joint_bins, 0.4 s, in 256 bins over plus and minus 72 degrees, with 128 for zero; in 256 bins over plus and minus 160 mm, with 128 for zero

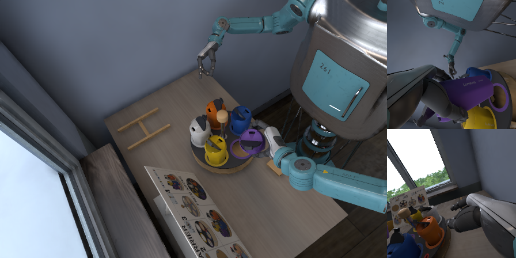R joints -25 31 42 110 99 -63 11, 346 -393 201, 27 85 -45, 95 -30 -1, 9, tips 17 49 122, 21 99 126, 4 47 124. L joints 83 37 -101 97 -24 32 59, 430 -15 232, 28 -61 -74, 52 75 -41, 73, tips 16 -1 125, 21 -89 125, 4 -89 125. Torso joints 420. Base. Camera 768 298 1015, -21 -51 -83, -83 54 -12

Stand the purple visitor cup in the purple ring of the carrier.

128 128 128 128 128 128 128 34 128 128 128 128 128 128 128 128 128 130 114 129 118 119 140 115 153 128 128 128 128 128 128 128 128 128 128 128 128 128
